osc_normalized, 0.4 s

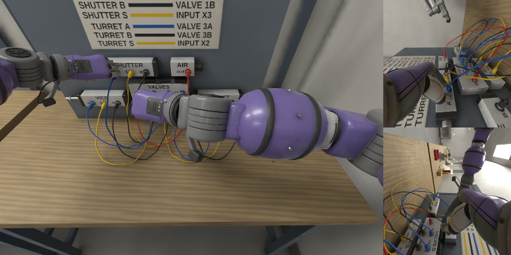R 527 103 244, 83 13 -54, -3 98 20, 10, tips 15 29 125, 15 64 126, 7 44 74, -10 40 66. L 689 256 251, 83 -12 -55, 1 98 -20, 1, tips 14 -36 125, 16 -59 126, 6 -45 65, -10 -42 58. Base. Head 0 45. Camera 164 0 528, 71 0 -70, 0 -100 0

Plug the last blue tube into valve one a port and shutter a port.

[0.000, 0.000, 0.000, 0.000, 0.000, 0.000, 0.79, 0.000, 0.000, 0.000, 0.000, 0.000, 0.000, 0.000, 0.000, 0.000, 0.000, 0.000, 0.000, 0.007, 0.006, 0.001, 0.000, 0.000, 0.000, 1.00, 0.000, 0.000, 0.000, 0.000, 0.000, 0.000, 0.000, 0.000, 0.000, 0.000, 0.000, 0.000, 0.000, 0.000, 0.000, 0.000, 0.000]
